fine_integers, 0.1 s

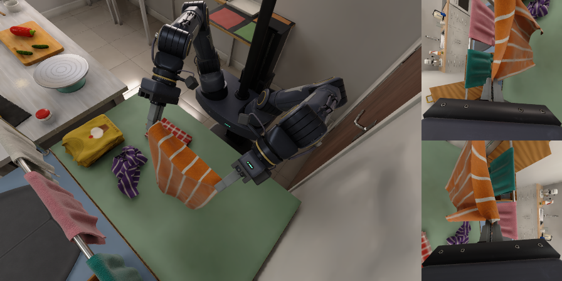R 617 61 1283, 69 24 -68, 70 0 71, 3. L 618 310 1283, 68 -27 -68, -71 0 -70, 2. Base. Camera 773 366 1747, -43 -29 -86, -65 75 7
61747,6079,128330,17259,19130,9817,280,61848,30950,128266,-17335,19346,-10125,181,0,0,0

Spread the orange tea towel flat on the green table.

61742,6078,128333,17269,19125,9817,565,61828,30944,128264,-17316,19352,-10135,0,-6,-13,-1
